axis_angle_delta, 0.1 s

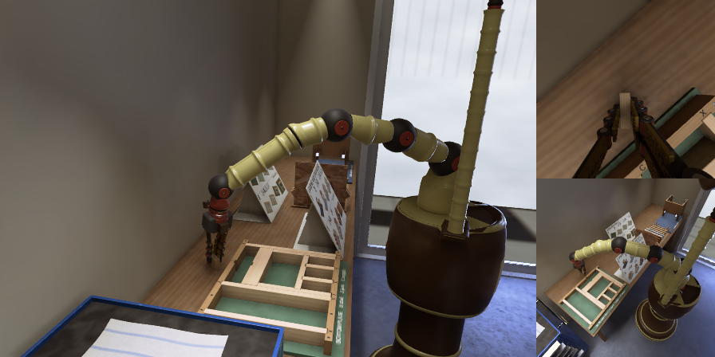R 706 489 845, 20 -9 -98, -42 -91 0, 18. Base. Camera -4 1467 1506, 44 -85 -30, -89 -46 2

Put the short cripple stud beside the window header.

position: 0.0 0.0 0.6; gripper: 0.9
base: 0.0 0.0 0.0
